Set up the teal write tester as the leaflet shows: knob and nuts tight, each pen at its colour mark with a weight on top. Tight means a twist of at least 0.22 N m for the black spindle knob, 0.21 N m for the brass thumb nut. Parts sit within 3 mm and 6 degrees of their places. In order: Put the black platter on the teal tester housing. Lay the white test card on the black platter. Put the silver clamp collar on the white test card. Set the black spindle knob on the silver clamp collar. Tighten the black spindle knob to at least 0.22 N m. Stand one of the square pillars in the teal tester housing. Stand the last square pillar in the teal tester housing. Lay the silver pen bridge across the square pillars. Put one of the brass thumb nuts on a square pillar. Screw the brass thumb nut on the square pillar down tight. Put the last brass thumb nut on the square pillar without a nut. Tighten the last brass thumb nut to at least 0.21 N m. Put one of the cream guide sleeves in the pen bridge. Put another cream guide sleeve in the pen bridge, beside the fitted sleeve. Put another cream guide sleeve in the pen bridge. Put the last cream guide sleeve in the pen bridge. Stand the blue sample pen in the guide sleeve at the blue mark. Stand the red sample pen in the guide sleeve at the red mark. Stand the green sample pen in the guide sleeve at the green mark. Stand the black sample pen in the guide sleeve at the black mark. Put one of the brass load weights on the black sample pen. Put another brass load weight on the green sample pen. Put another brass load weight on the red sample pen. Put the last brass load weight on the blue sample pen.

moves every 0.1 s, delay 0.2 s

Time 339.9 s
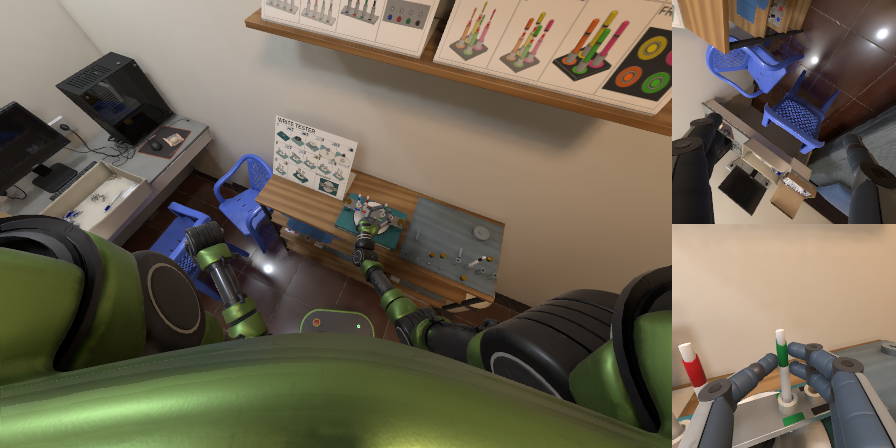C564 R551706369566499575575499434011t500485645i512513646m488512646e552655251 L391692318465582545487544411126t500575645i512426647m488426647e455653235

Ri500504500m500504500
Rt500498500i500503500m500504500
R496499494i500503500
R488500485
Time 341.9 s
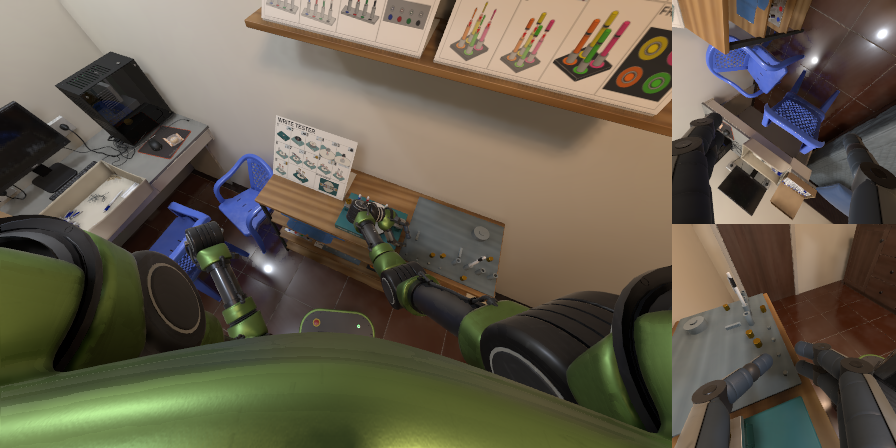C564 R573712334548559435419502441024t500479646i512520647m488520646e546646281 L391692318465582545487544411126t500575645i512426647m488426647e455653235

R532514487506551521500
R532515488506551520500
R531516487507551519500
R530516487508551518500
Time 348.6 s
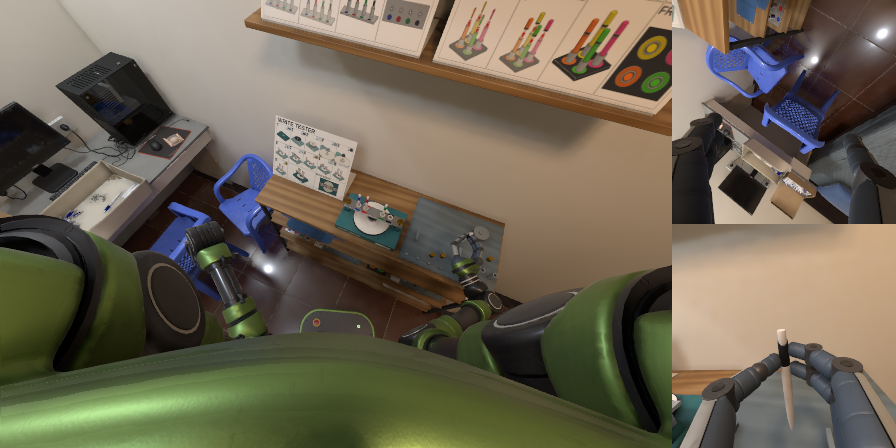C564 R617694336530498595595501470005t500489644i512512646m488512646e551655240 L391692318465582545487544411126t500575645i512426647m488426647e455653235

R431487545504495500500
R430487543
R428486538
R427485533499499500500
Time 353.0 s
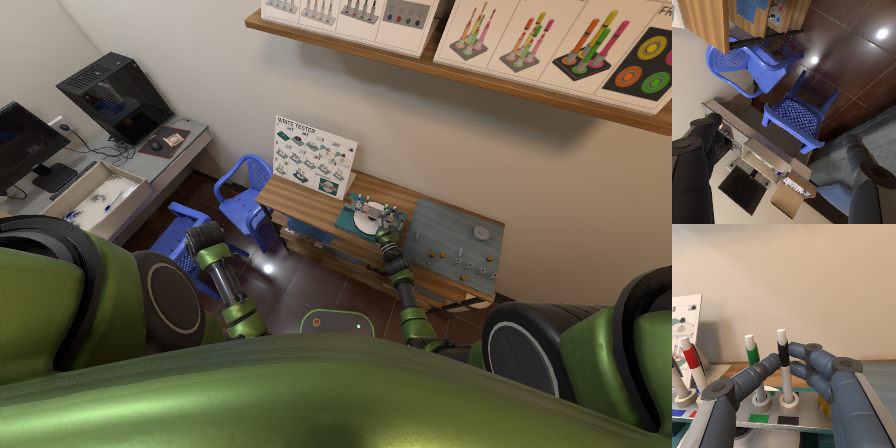C564 R559705365531501595595499469005t500489644i512511646m488512646e555655236 L391692318465582545487544411126t500575645i512426647m488426647e455653235

R500501499500501500500t500499500i500501500m500501500
Rt500498500i500502500m500502500
Rt500497500i500503500m500504500
Rt500496500i500504500m500504500
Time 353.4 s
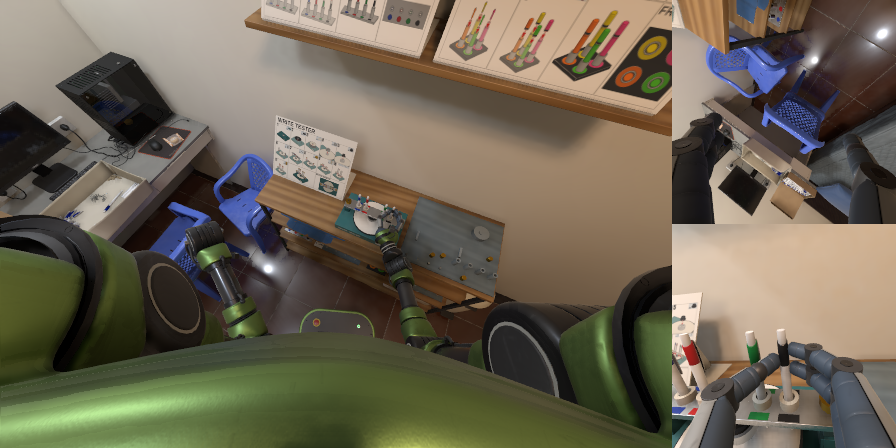C564 R558706365531501595595499469009t500487644i512513646m488513646e555655237 L391692318465582545487544411126t500575645i512426647m488426647e455653235

R500500499t500495500i500505500m500504500
Rt500496501m500503500
Rt500497501m500502500
R498499493t500498501
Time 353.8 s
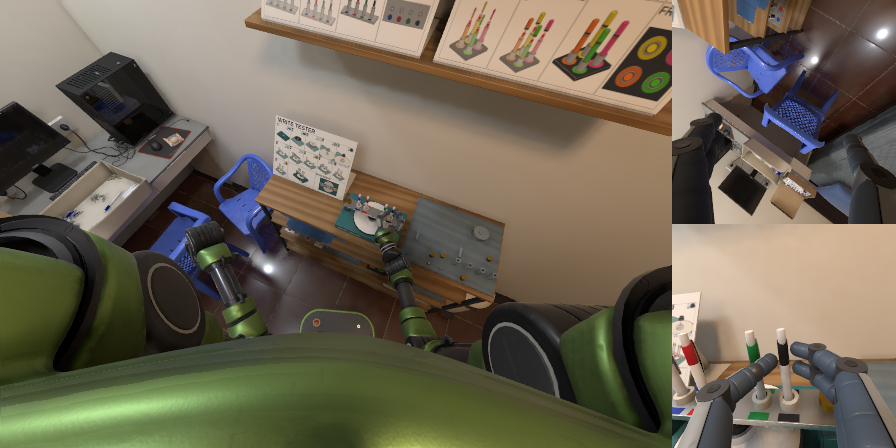C564 R558706365532501595595499468018t500482645i512518646m488517646e555655237 L391692318465582545487544411126t500575645i512426647m488426647e455653235

R495499481500499500500m500501500
R493500470500496498500t500496500i500503500m500504500
R494502463501492495500
R499505465502486491500i500503500
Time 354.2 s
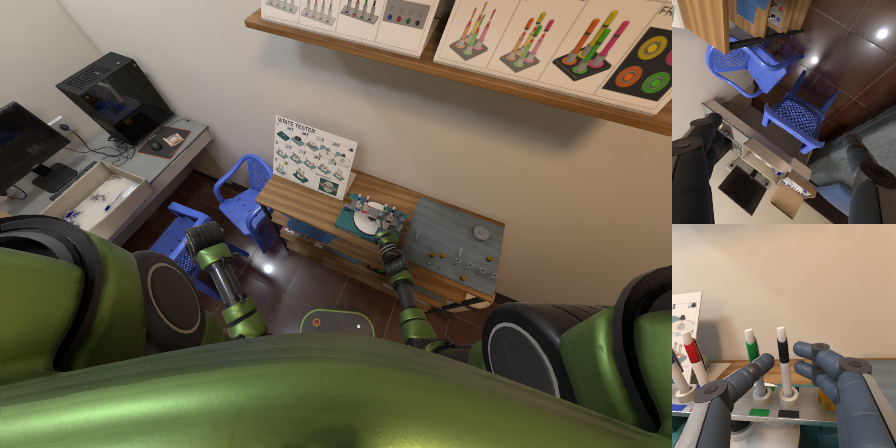C564 R557706362531501595595499469021t500481646i512519646m488518646e555655232 L391692318465582545487544411126t500575645i512426647m488426647e455653235

R506508472501480486500
R512511480499475482500
R516513485497470479500
R520514487495466476500
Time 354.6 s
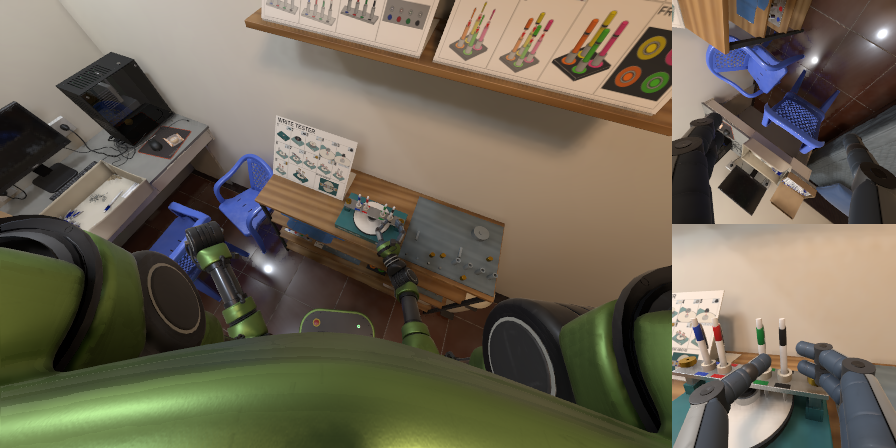C564 R557707352514497599598488485028t500477645i512522646m488522646e551654228 L391692319465582545487544411126t500575645i512426647m488426647e455653236

R525515487493461472500
R529514488492458469500
R532513488491456468500
R533511489492456467500
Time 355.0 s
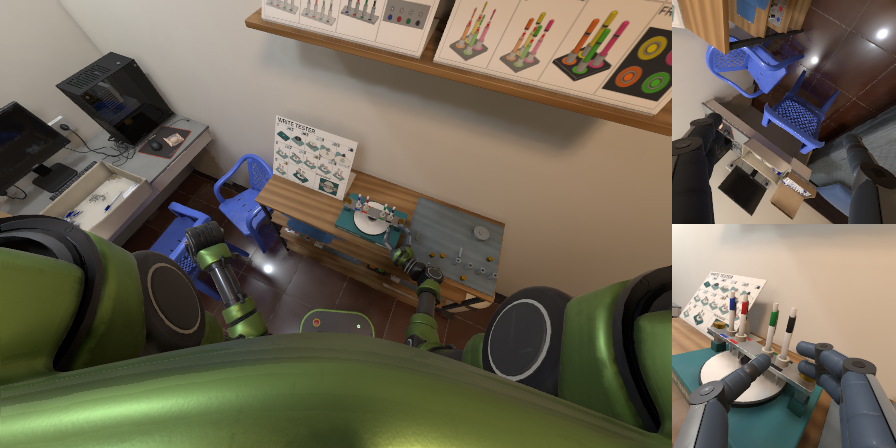C564 R562712347474503597589461525028t500477645i512522646m488522646e554655240 L391692318465582545487544411126t500575645i512426647m488426647e455653235

R532509490494456466500
R531508491496456466500
R530506493498455465500
R529506493500455466500
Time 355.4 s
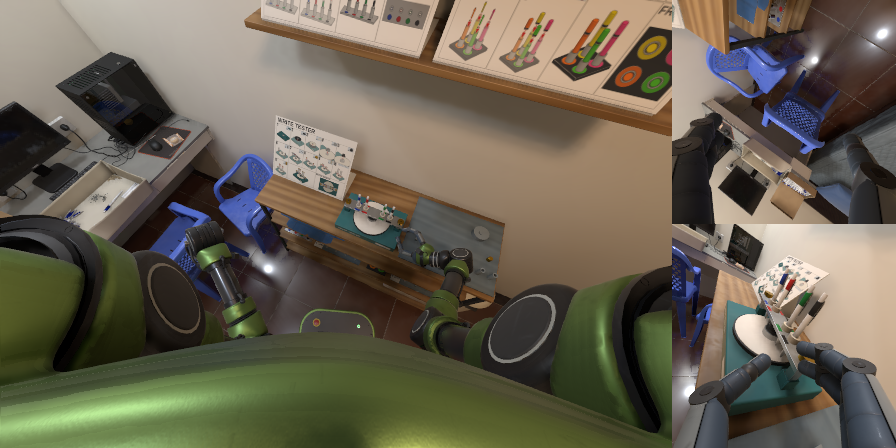C564 R572718342434531568539436567028t500477645i512522646m488522646e566654255 L390692318465582545487544411126t500575645i512426647m488426647e454653235

R528505494502454466500
R528506494504454467500
R527506494507453468500
R526506494509453469500
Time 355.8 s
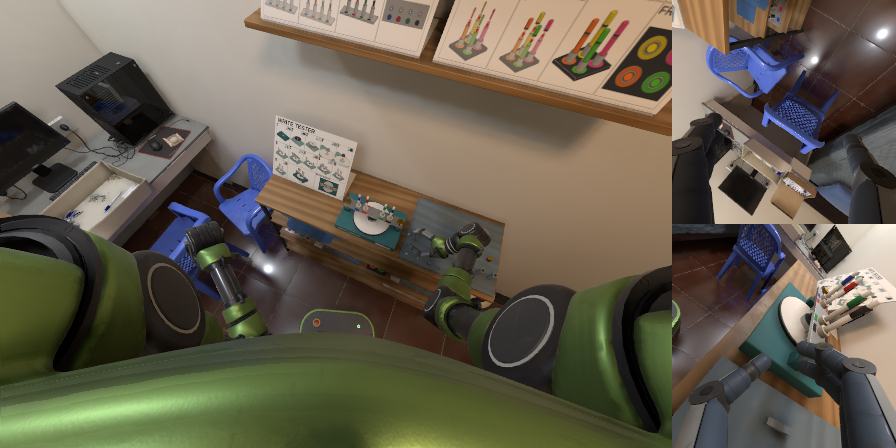C564 R581720339425555536484432571028t500477645i512522646m488522646e572651266 L390692318465582545487544411126t500575645i512426647m488426647e455653235

R526507494510452470500
R526507494512452471500
R525508494513451473500
R524508494514451474500
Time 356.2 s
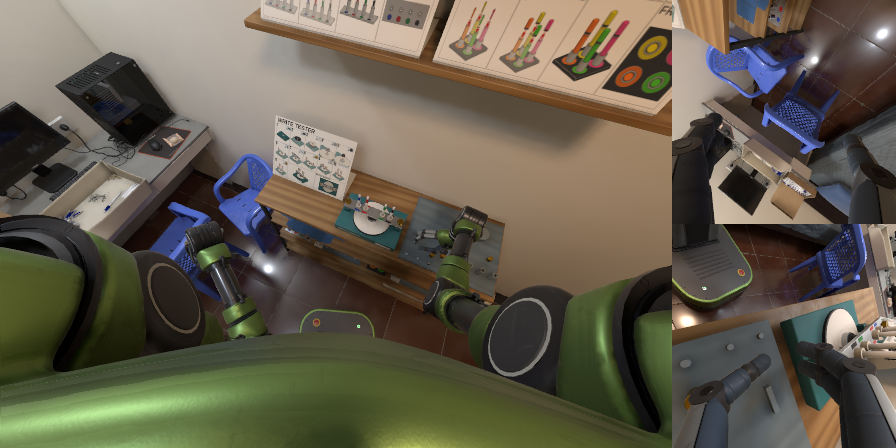C564 R590724336438578505430442541028t500477645i512522646m488522646e570651267 L390692318465582545487544411126t500575645i512426647m488426647e455653235

R524508494515450475500
R524509493515450476500
R524509493516450477500
R521508494514455479500
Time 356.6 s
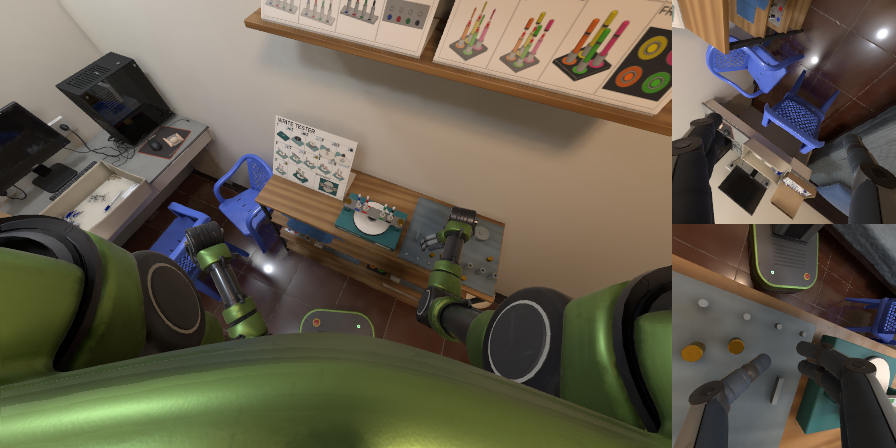C564 R600727333465593490408464487028t500477645i512522646m488522646e564653259 L390692318465582545487544411126t500575645i512426647m488426647e455653235

R516507495512463483500
R511505497509474488500
R506503498506486493500
hold
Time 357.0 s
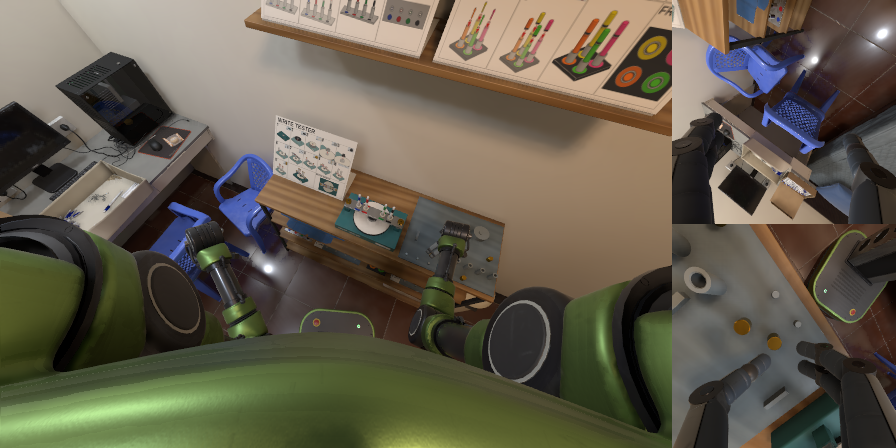C564 R608731331492600494423490437028t500477645i512522646m488522646e559655249 L391692318465582545487544411126t500575645i512426647m488426647e455653235

hold
hold
hold
hold
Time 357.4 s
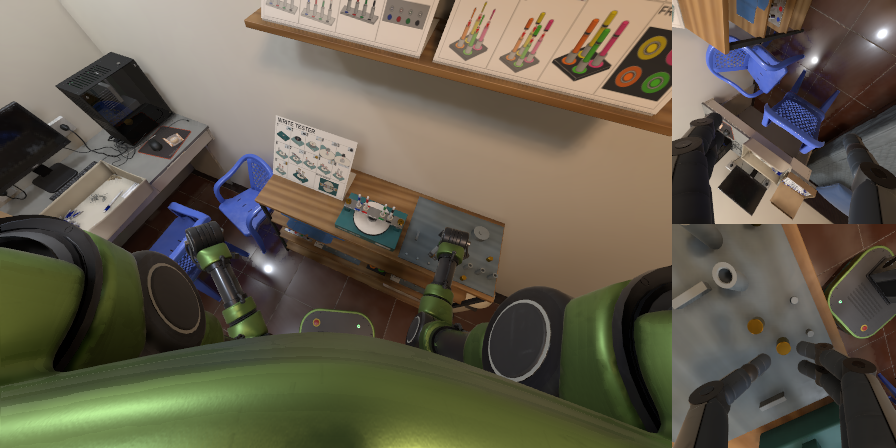C564 R609731331495600496426494433028t500477645i512522646m488522646e558655247 L391692318465582545487544411126t500575645i512426647m488426647e455653235

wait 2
R500499500
hold
R500503500500499500500
R500513499
R500521499t500501500
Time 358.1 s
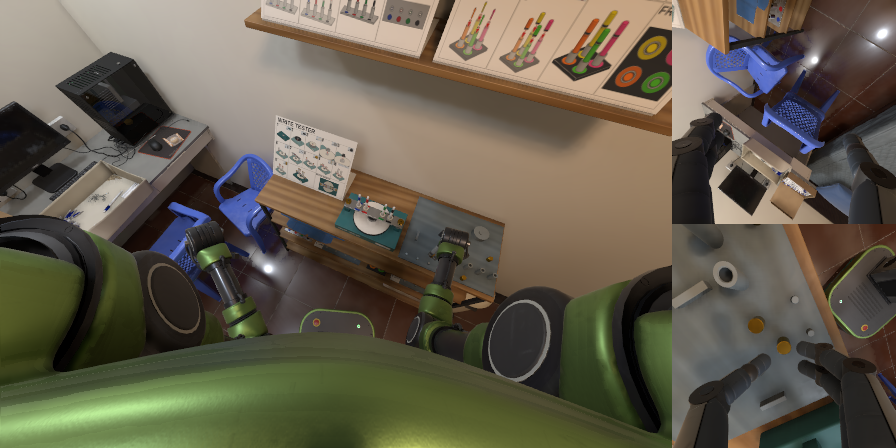C564 R609731331495600496426494433028t500477645i512522646m488522646e558655247 L391692318465582545487544411126t500575645i512426647m488426647e455653235

R500526499500499499500t500505498i500496499m500497499
R500523499t500505500i500495500m500496500
R500514499501501500500
Rt500503501i500496501m500497501
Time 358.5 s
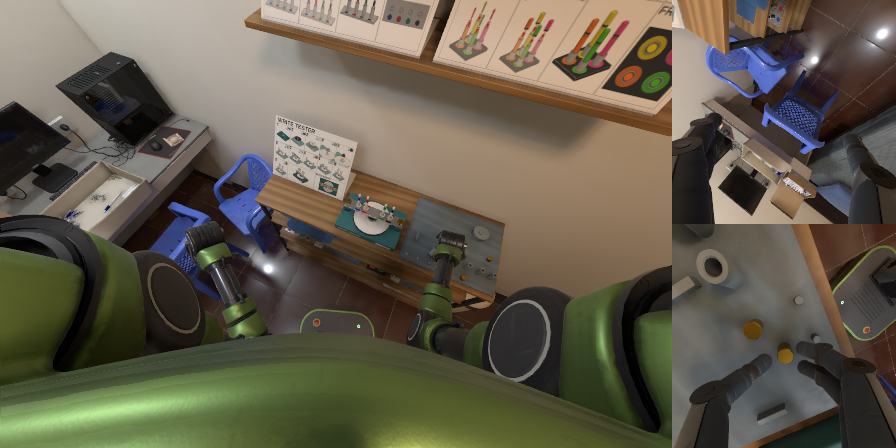C564 R609740331496600496427494432021t500481645i512519646m488520646e559655249 L390692318465582545487544411126t500575645i512426647m488426647e455653235

R500501499t500504500i500496500m500496500
Rt500504500i500496500m500495500
Rt500501500i500499500m500499500
Rt500505499i500496499m500496499
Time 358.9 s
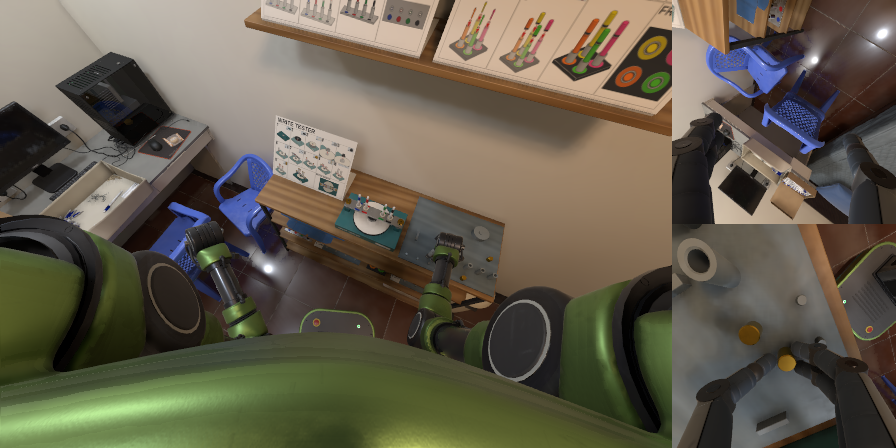C564 R609741331496600497426495433014t500484645i512515647m488516646e559655250 L391692318465582545487544411126t500575645i512426647m488426647e455653235

Rt500509496i500493497m500493497
R500498500t500511495i500491497m500491497
R499488500m500492497
R498476500i500492497m500491497
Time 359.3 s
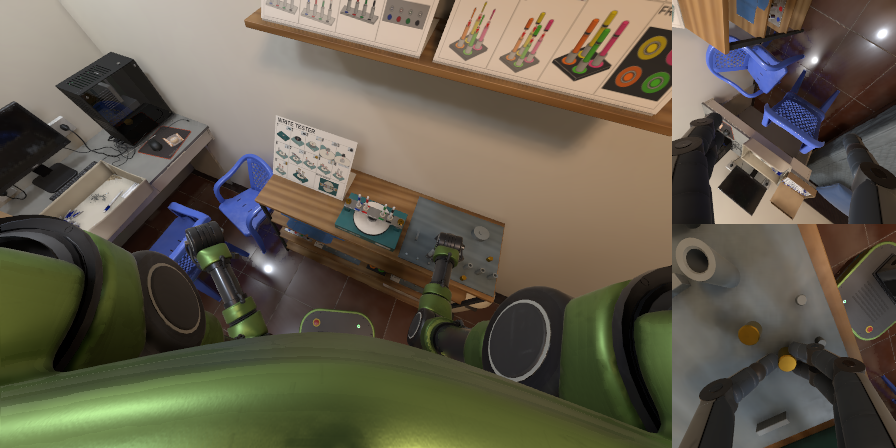C564 R609740331496600497426495433010t500487644i512513646m488515646e559655250 L390692318465582545487544411126t500575645i512426647m488426647e455653235

R489461506499498500500t500509497i500491497m500490497
R479450513499495500500t500508497i500493497m500491497
R467444522499493500500t500507498i500494498m500493498
R458443528499491501500t500508497i500494498m500492497
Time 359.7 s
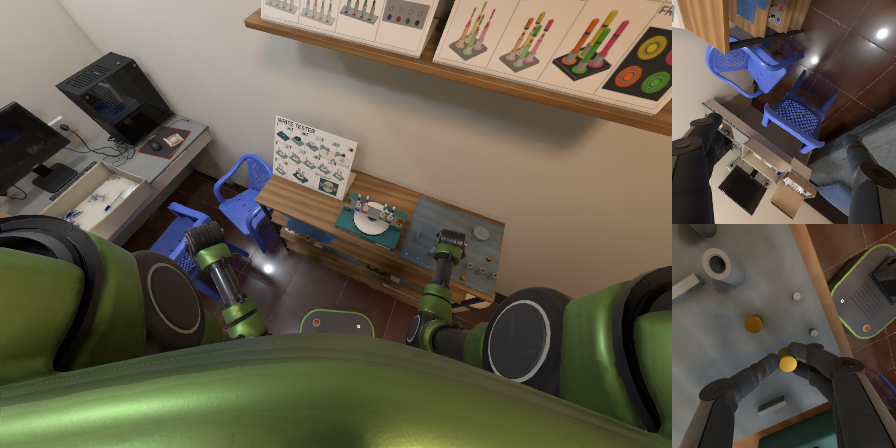C564 R606730333496600496427494432010t500487644i512512646m488515646e558655248 L390692318465582545487544411126t500575645i512426647m488426647e455653235

R452444532499490501500t500509497i500493498
R449445534499489502500
R447446534499488502500
R446447535499488502500t500508497
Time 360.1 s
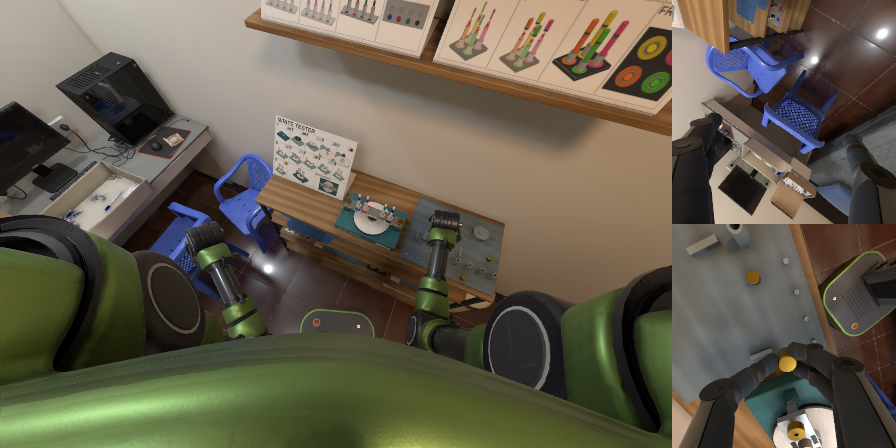C564 R589709345496600495436493423010t500487645i512512646m488515646e557655250 L391692318465582545487544411126t500575645i512426647m488426647e455653235

R445449536499488501500t500507498i500494498m500493498
R444452537499488501500i500495498m500494498
R445460537499488501500t500506498
R447471536499489502500i500496498
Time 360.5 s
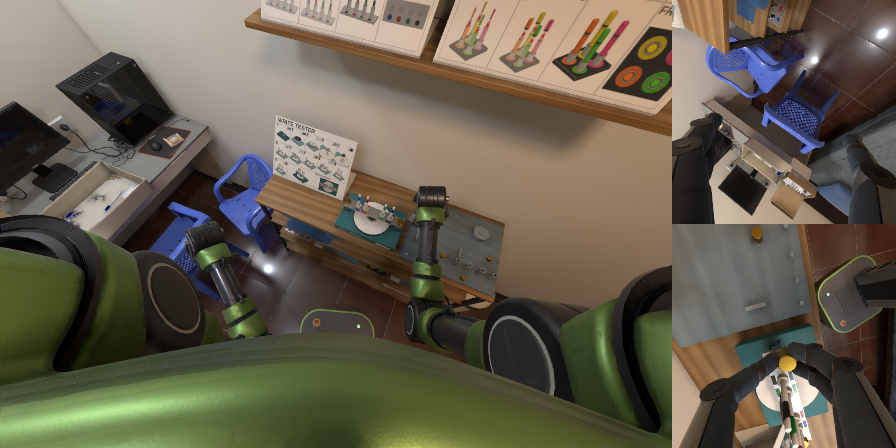C564 R573694356496600493446492416010t500487645i512512646m488515646e557653260 L391692318465582545487544411126t500575645i512426647m488426647e455653235

R456486531499491502500t500504499i500497499m500496499
R465498524499493501500t500503499i500498499m500497499
R479503515
R489502507
